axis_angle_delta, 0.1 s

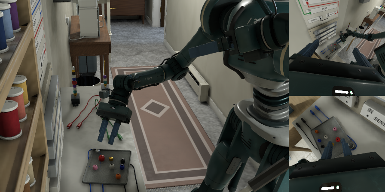R 507 -125 69, 45 52 -73, 76 -65 -1, 30. L 338 227 485, 46 -77 -43, -88 -48 -9, 110. Base. Camera 701 879 719, -28 -86 -43, -95 30 2

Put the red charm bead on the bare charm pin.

right position: 1.0 1.0 -1.0
base: 0.0 0.0 0.0
